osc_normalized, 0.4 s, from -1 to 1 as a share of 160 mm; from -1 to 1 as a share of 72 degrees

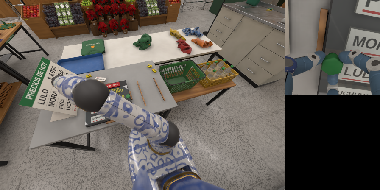R 420 422 55, -2 1 -100, -35 -94 0, 25, tips 0 -21 147, 17 9 146, -18 11 147. Base. Camera 7 131 668, 52 -17 -84, -30 -95 0

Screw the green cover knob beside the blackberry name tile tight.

[-0.006, -0.005, 0.005, -0.006, -0.001, 0.039, 0.66, 0.000, -0.120, 0.055, 0.124, 0.053, 0.069, -0.142, 0.080, 0.084, 0.000, 0.000, 0.000]
